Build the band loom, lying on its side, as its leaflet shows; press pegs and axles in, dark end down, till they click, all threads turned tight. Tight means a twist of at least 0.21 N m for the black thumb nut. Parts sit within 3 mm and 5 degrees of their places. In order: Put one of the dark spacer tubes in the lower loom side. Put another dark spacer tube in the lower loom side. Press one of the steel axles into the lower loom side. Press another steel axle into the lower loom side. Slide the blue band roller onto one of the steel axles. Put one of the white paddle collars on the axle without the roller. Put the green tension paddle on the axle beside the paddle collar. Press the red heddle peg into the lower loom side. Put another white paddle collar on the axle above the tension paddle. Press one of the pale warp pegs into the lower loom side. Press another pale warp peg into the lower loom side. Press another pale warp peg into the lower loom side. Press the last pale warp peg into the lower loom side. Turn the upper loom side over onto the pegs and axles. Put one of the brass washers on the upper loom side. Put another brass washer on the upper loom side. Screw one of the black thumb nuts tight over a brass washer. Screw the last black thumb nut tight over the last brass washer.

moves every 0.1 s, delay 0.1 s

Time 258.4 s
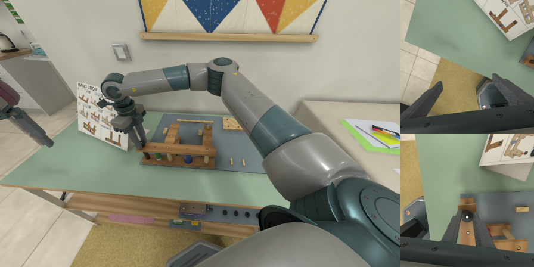C544 R434615351500600500528500596029e518544362 L357587318500600500589500546128e343533235 E472543

R501500499500504501500e501497500
R501500499500522500500e500493499
R501500499500544500500
R501500499500561500500
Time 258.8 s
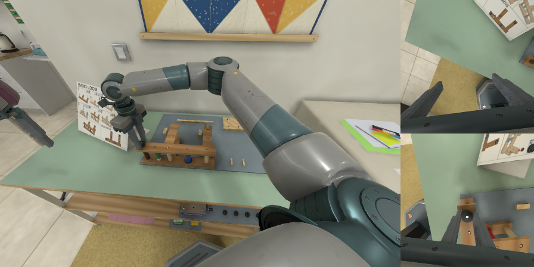C544 R433615351500600500545500590028e518543362 L357587318500600500589500546128e343533235 E472543

R501500499500570500500
R501500499500573500500
R501500499500574500500
R501500499500575500500
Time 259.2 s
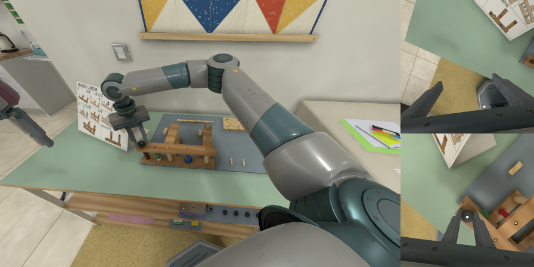C544 R434615351500600500590500543028e518541361 L357587318500600500589500546128e343533235 E472543

R501500499500575500500e499490498
R501500499500575500500
R501500499500575500500
R501500499500575500500
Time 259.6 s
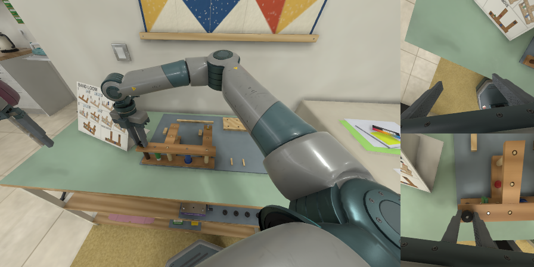C544 R433615351500600500589500455028e517538361 L357587318500600500589500546128e343533235 E472543

R501500499500575500500
R501500499500574500500e498488497
R501500499500574500500
R501500499500575500500
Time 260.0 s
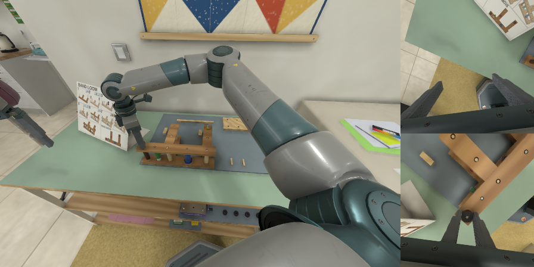C544 R433615351500600500530500405028e517535360 L357587318500600500589500546128e343533235 E472543

R501500499500575500500
R501500499500575500500
R501500499500575500500e498487496
R501500499500575500500
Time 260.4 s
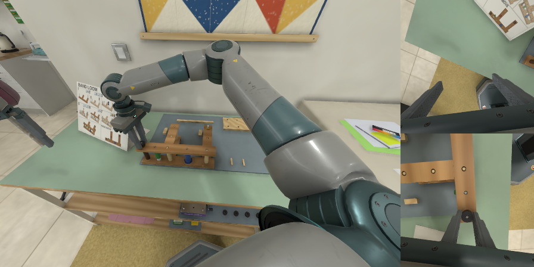C544 R434615351500600500452500412028e517532359 L357587318500600500589500546128e343533235 E472543

R501500499500575500500
R501500499500574500500
R501500499500574501500e497486495
R501500499500574501500
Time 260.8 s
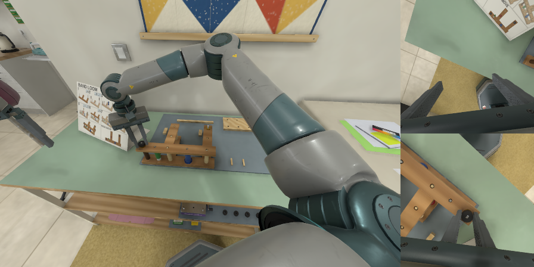C544 R434615351500600500407500464028e516528358 L357587318500600500589500546128e343533235 E472543

R501500499500575501500
R501500499500575500500e496482492
R501500500500571500500
R501500500500552500500
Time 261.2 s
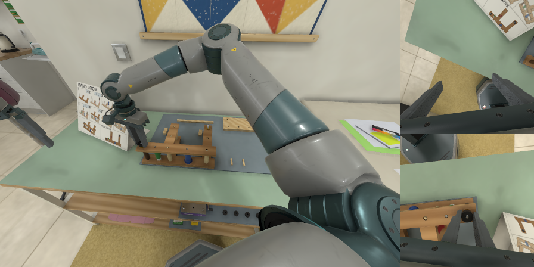C544 R434615351500600500414500551028e514522356 L357587318500600500589500546128e343533235 E472543

R501500500500531500500
hold
hold
hold
